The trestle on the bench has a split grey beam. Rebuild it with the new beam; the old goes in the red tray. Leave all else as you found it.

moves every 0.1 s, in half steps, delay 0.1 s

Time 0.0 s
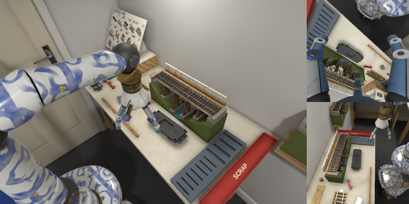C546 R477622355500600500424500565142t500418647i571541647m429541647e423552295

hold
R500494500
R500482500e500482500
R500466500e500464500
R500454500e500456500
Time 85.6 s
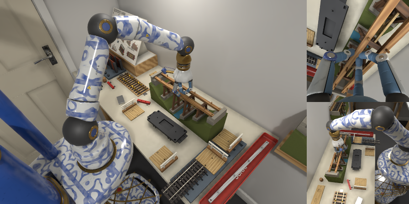C546 R522654419495600496577506564009t500483646i506508643m493508643e455557397

R500490500t500498500i502501500m498501500
R500482500t500498500i502501500m498501500
R500468500t500497500i502501500m498501500
R500458497i506502502m495501502
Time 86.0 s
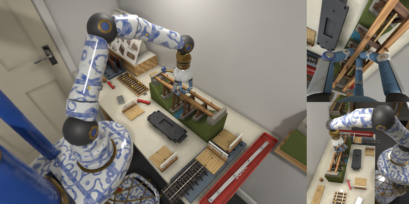C546 R522652419495600496577506564013t500480646i508509643m491509643e455556396

R497460489499506501500t500496500i510503503m491503503
R493470479499514501500i510503503m490503503
R489484463500522500500i508502502m492502502
R485496447500530500500m495501501
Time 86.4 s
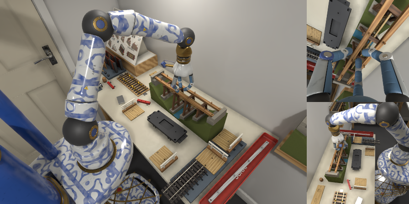C546 R521644415494600496581507558029t500476646i518512646m482512646e452551392

R484504440500534500500e482482484
R484508440500536500500
R482512442499536499500i501500500
R484516440499536499500
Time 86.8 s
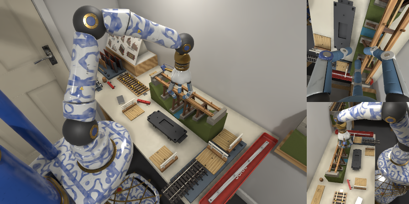C546 R517645402494600499594506534033t500476646i521513646m479512646e448547387

R484518440500536500500
R484518440500536500500
R484520440497536500500
R482520439497536500500
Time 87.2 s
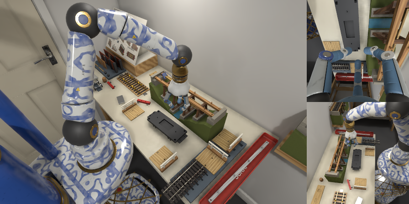C546 R514649389494600500600506507033t500476646i521512646m479512646e447545384

R484520440499534499500e499496493
R482522439499534499500e500498494
R484524440500536500500e506498494
R484524440500536500500
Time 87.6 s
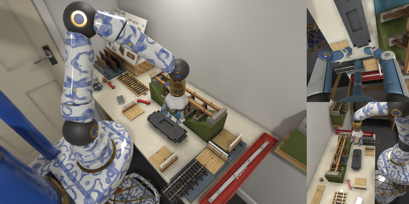C546 R510654376495600501598505480033t500475646i521512646m479512646e448544382

R482524439499536499500
R482524442499534499500
R484526440497536500500
R484528440499536501500
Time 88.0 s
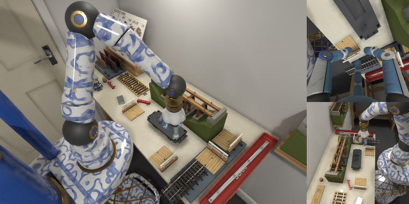C546 R506660362496600502589504454033t500476646i521512646m479512646e451544380

R484532440500534500500
R484536440499534499500
R484540443499534499500
R486542452499530499500e547520496
